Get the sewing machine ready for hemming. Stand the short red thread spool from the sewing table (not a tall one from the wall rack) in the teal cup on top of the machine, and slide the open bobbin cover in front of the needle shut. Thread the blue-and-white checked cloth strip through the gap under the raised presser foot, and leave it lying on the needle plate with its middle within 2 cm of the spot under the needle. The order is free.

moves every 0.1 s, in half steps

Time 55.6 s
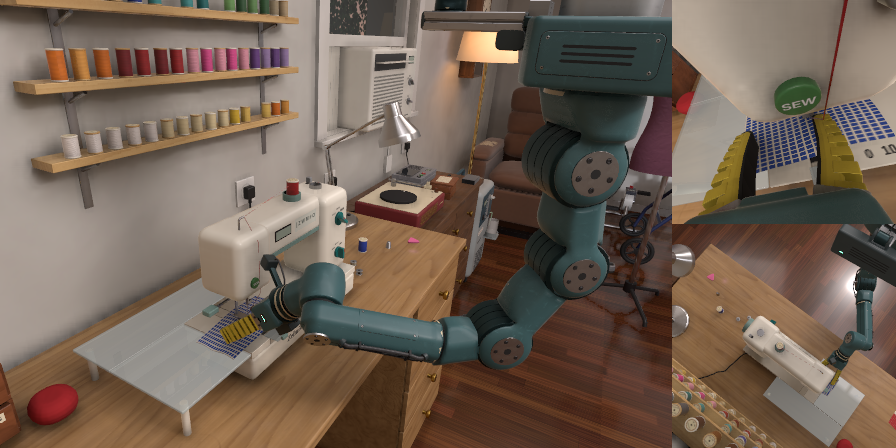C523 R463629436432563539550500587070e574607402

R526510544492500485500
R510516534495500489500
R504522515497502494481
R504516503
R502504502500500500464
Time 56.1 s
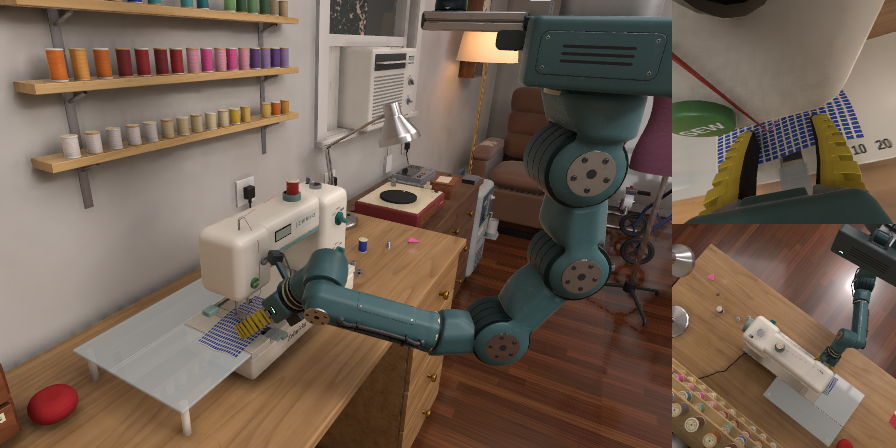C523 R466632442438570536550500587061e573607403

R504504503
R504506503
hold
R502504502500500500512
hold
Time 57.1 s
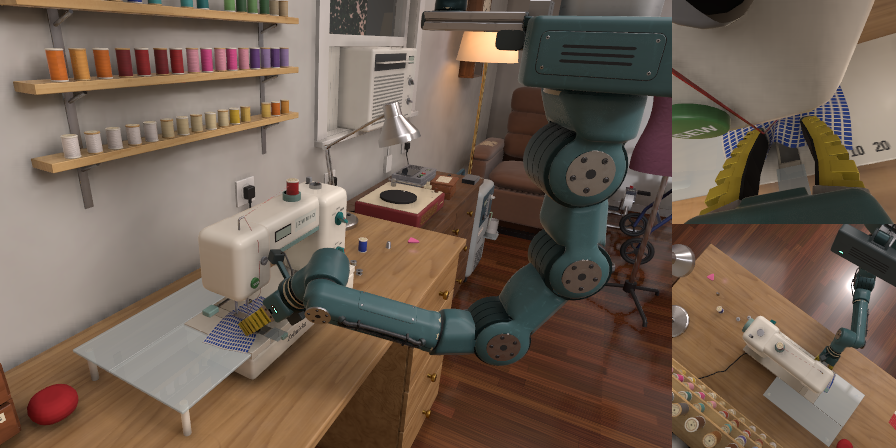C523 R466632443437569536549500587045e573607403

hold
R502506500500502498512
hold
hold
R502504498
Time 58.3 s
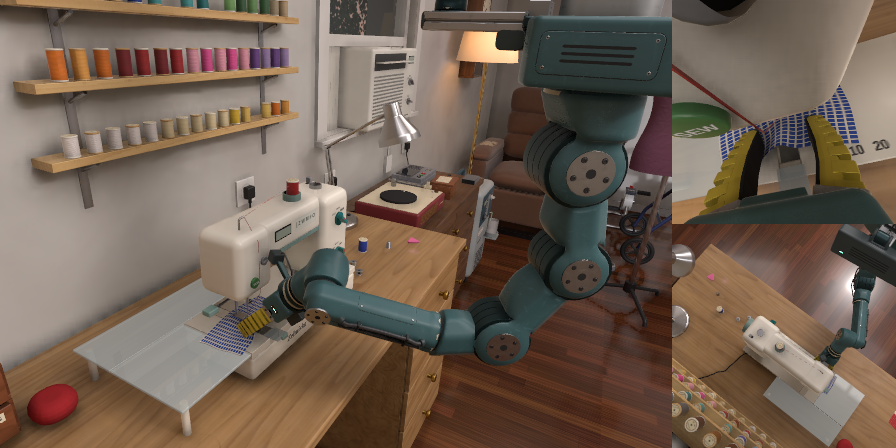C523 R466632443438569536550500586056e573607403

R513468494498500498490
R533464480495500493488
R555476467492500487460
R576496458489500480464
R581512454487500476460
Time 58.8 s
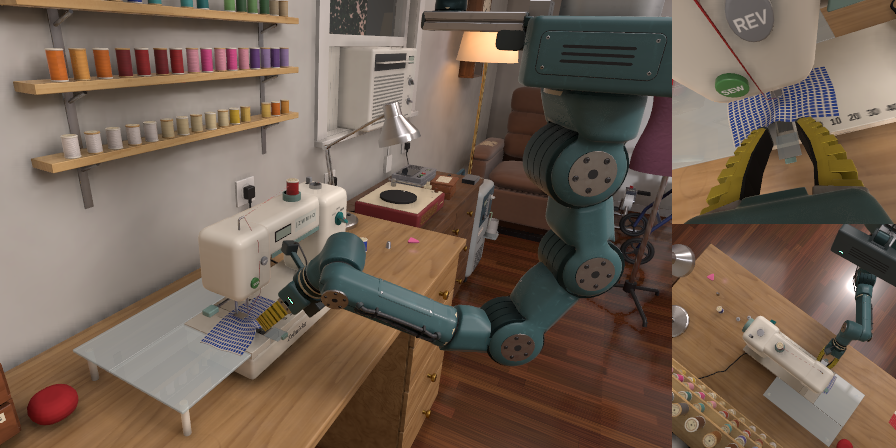C523 R478626437444576532550500587027e579606403

R568526459487500476500
R548532470489500480500
R517534490492500487500
R491532507495500491500
R474520515
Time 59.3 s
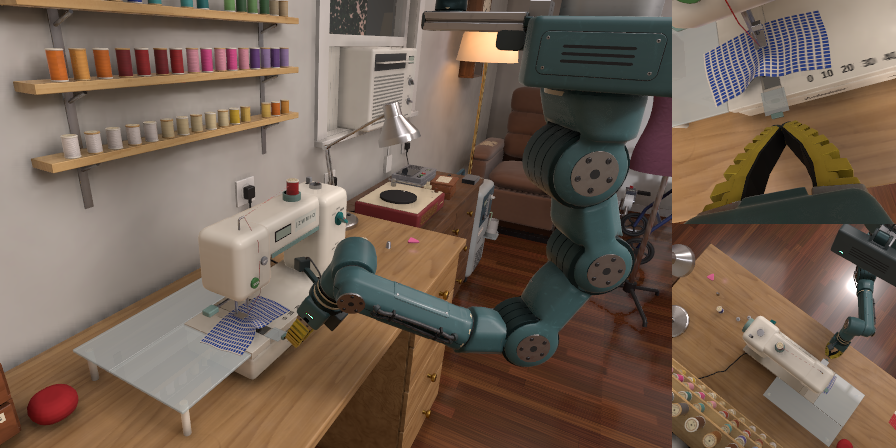C523 R487634431456586525550500587000e582606403

R469506518
R469500518
R467498518
R469498518
R474500517500500500500
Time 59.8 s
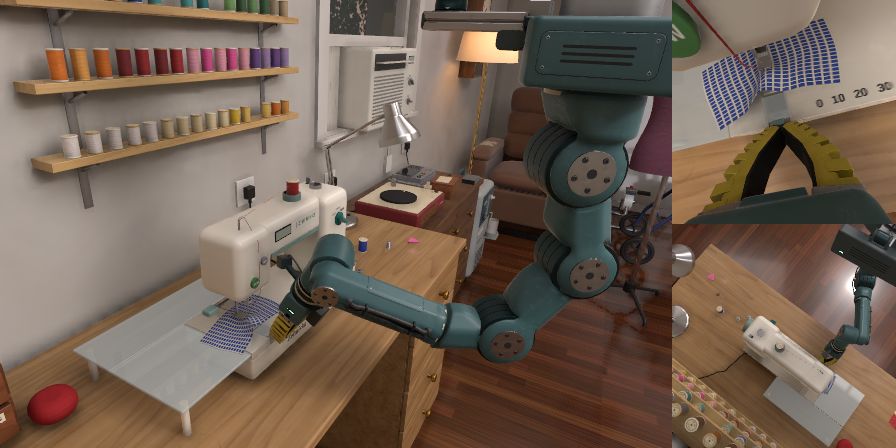C523 R479635436457587525550500587000e573605403

R485500510
hold
hold
R507496495
R522490487500500502510
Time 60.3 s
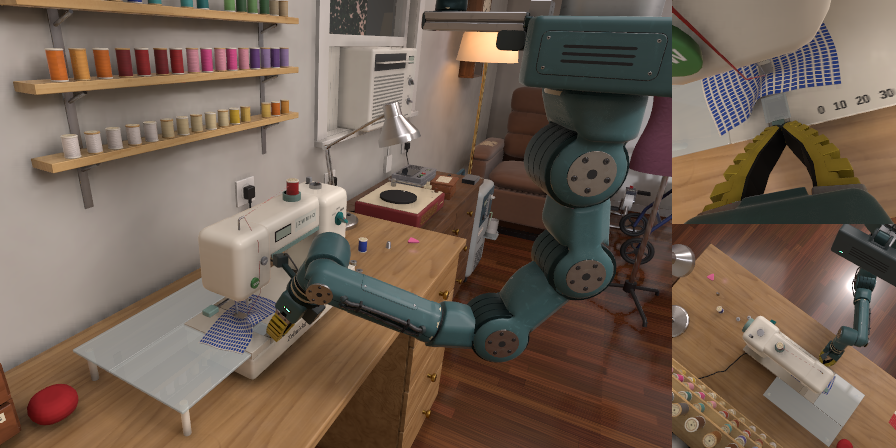C523 R478635436457587525550500587000e573605403

R537476479502500502500
R537460479503500504540
R526444483505500507534
R518436488505500509532
R513446494503500506500
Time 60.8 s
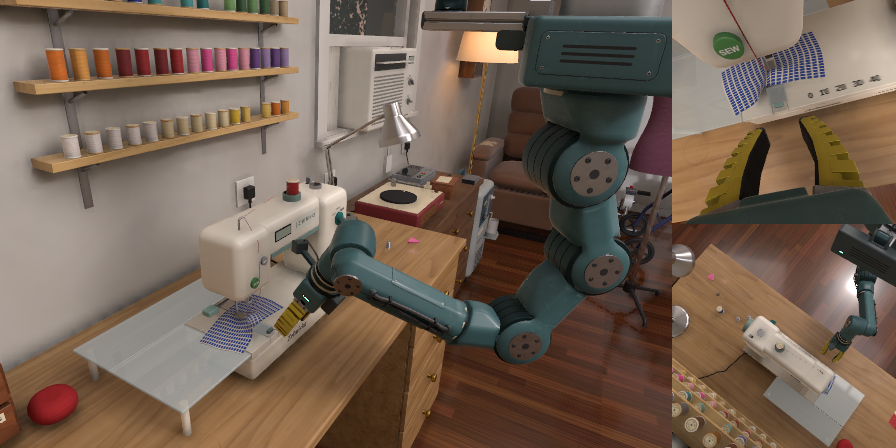C523 R486623432452583528550500587050e581605402

R507462495501500504500
R502482498
hold
hold
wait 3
R500500498
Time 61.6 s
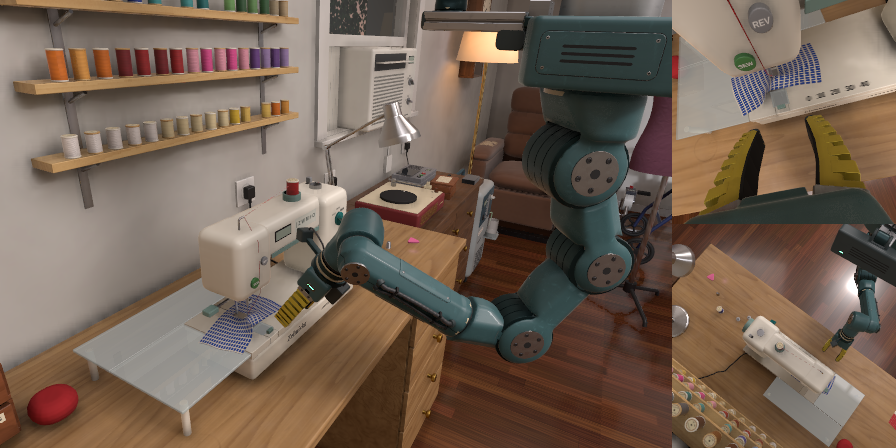C523 R487618431450582528550500587055e581605402

hold
hold
hold
R483506510505500507504
R463516519508500513511
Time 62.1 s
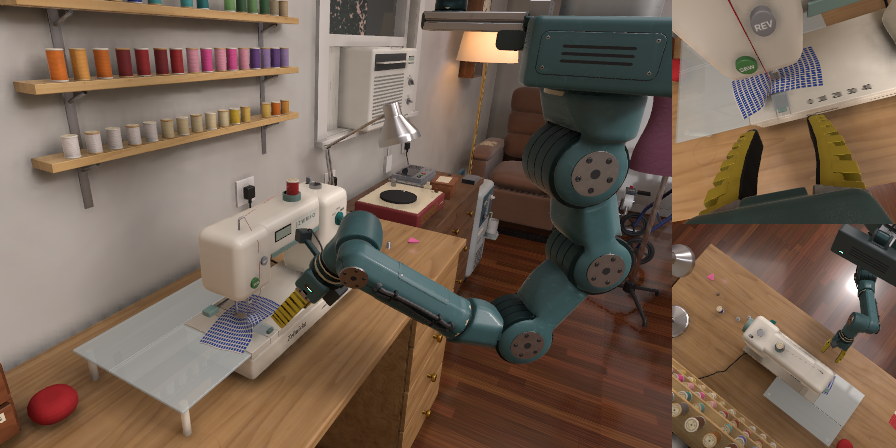C523 R485619432448580530550500587063e581605402

R443524531513500522500
R432530537517500526506
R430532539516500528500
R433530535514500528500
R448530527513500524500
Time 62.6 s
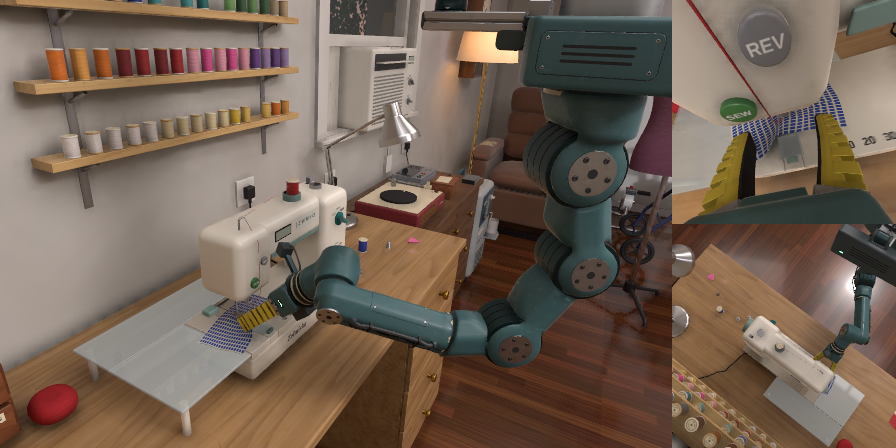C523 R469626441433564539550500586073e577607403

R465532520510500517500
R482530512507498511500
R493526505503498504493
R499514504
R501504506500500500484
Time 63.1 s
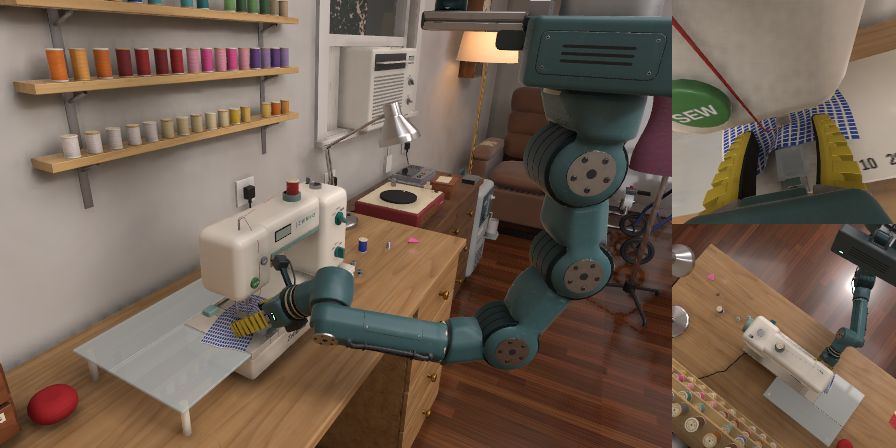C523 R463632444428556541550500587065e577609403

R505504507500500500500
R507504507500500500490
R507504507
R505504507500500498496
R503504504
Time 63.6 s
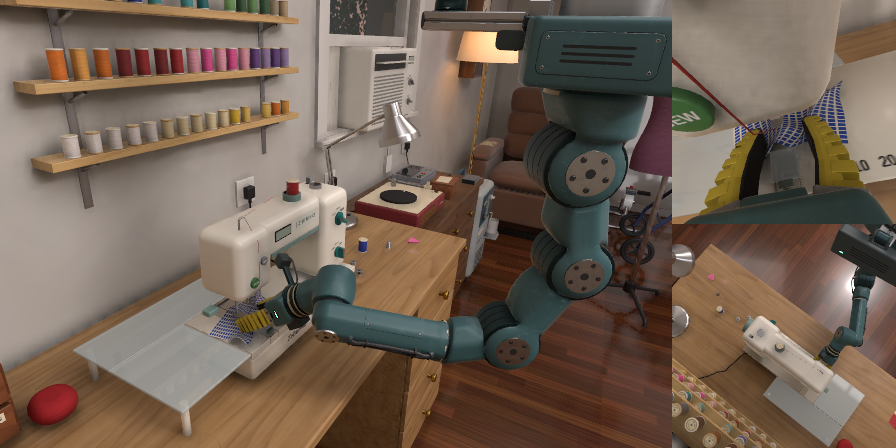C523 R464632446428556541550500587049e577609403

hold
hold
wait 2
R505504505500500500508
R507504509500502500516
R507506509
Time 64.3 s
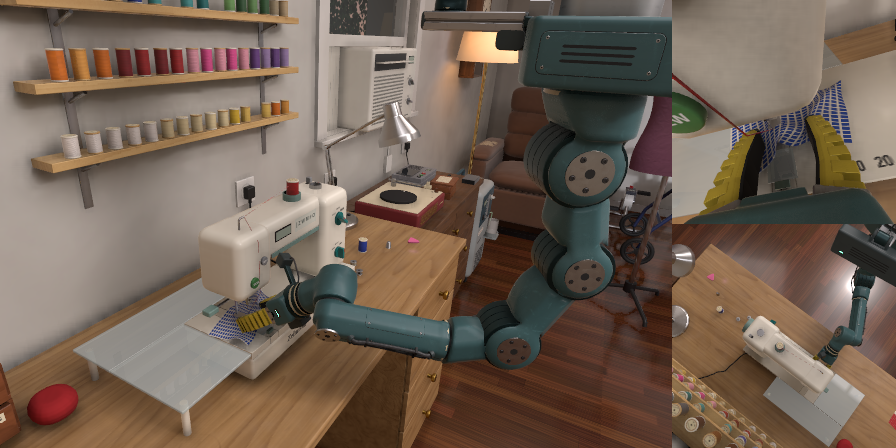C523 R465632447428556542550500587061e578609403

R507506509500504498512
R509506507500506498500
R511504508500508500508
R511506508500510500500
R511504506500512500506
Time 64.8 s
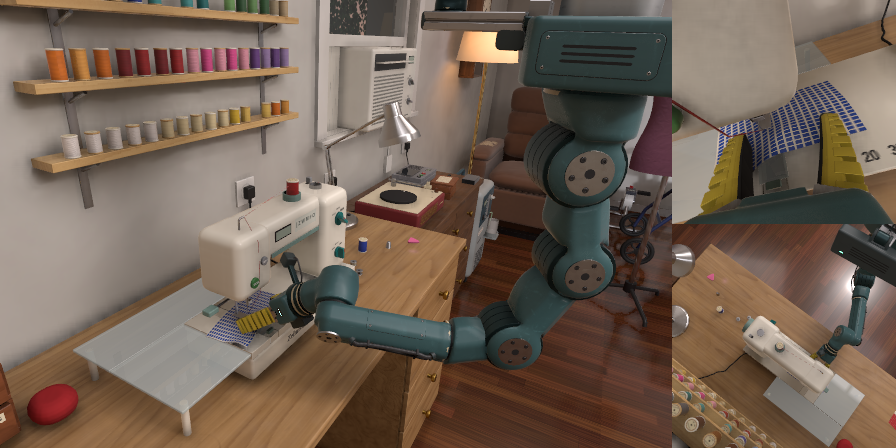C523 R467632449430555546555500584082e578609403

R509506505500512498500
R510506503500510498505
R508506503500508500500
R508504503500508500500
hold
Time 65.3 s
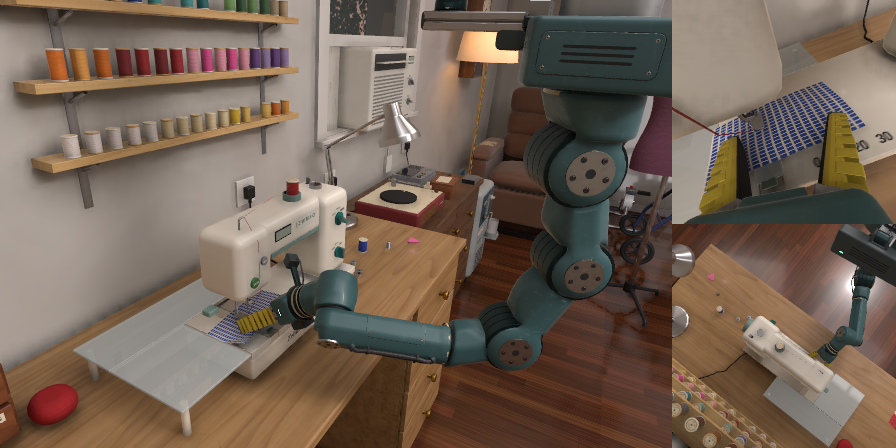C523 R469633450434555551562500579092e578609403

hold
hold
R496504487
R489504476
R486504470
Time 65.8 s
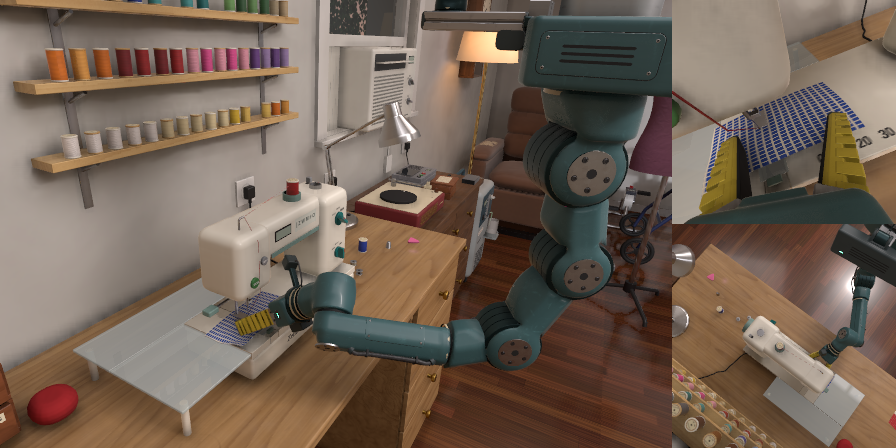C523 R468633448435555552563500578092e577609403

R488504472
R492504483
hold
hold
hold
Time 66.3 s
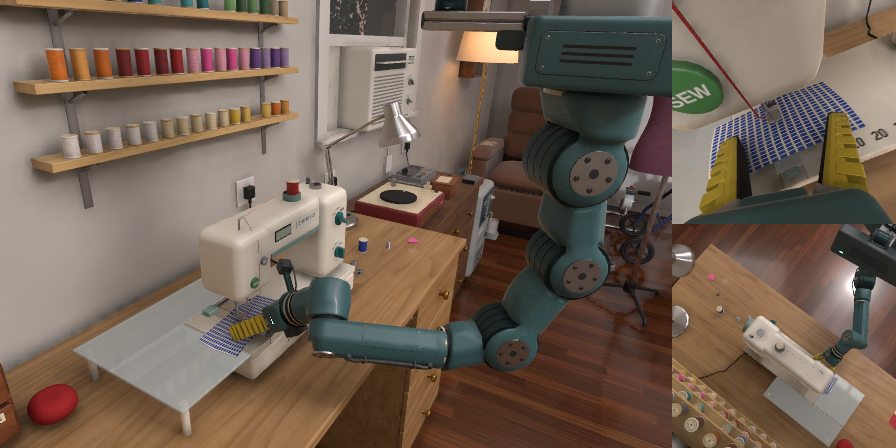C523 R466633444435556552563500578092e576609403

R507488495499500496500
R515470490495498493500
R531460480489494488500
R546460470485492480500
R560462462483490476500
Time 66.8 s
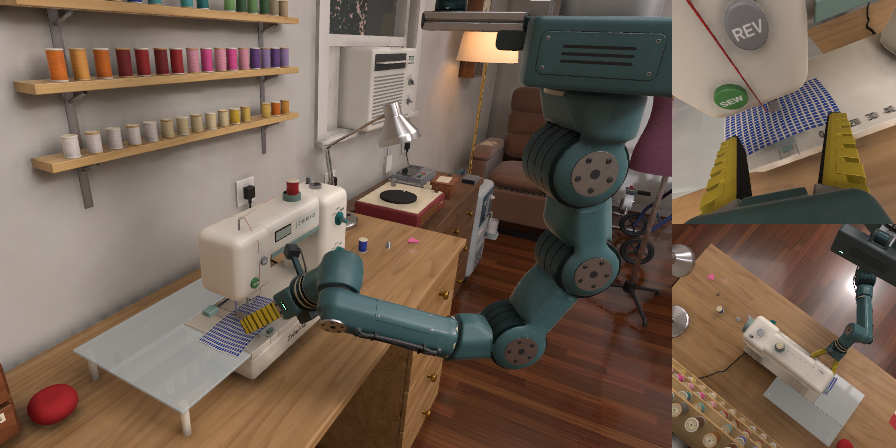C523 R474625439440567544559500581092e579608402

R562462458481488473500
R560464462481486473500
R549468468483488476500
R537476477489490480500
R524484485492494487500
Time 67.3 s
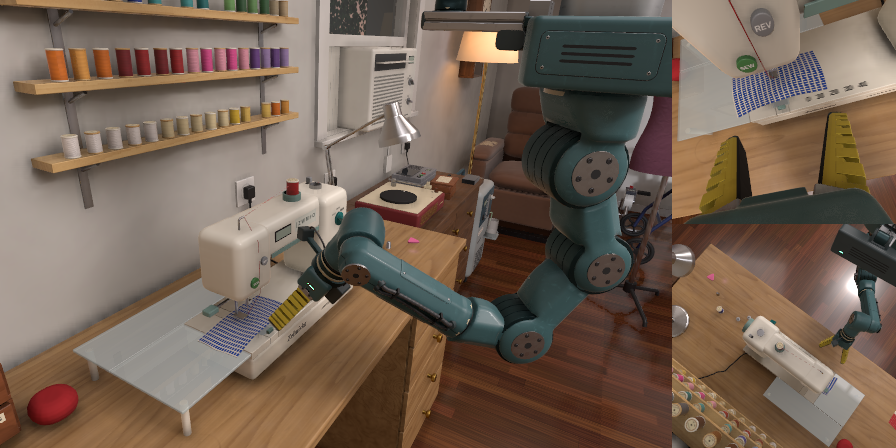C523 R488617431451582529550500586092e581605402

R513492492495498491500
hold
hold
hold
hold
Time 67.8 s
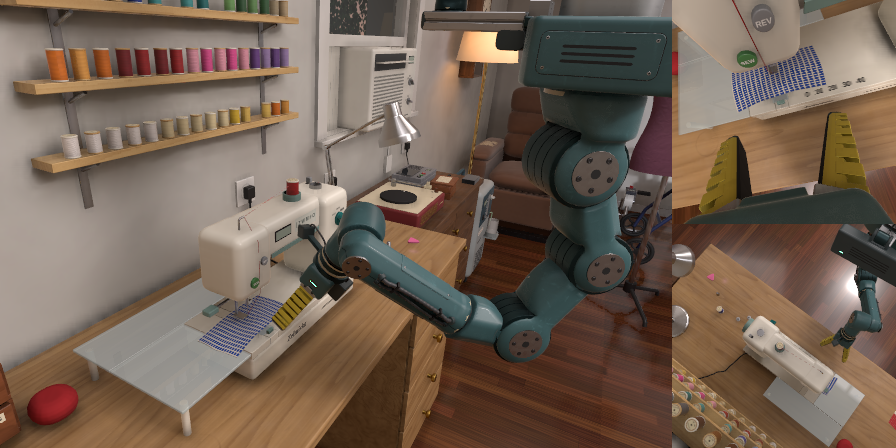C523 R489616430453584527550500587092e580604402

hold
hold
hold
hold
hold
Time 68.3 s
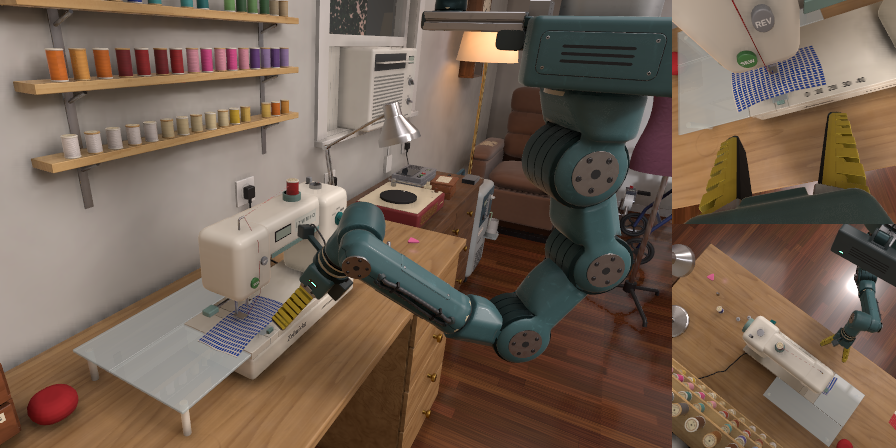C523 R489616430453584527550500587092e580604402

done
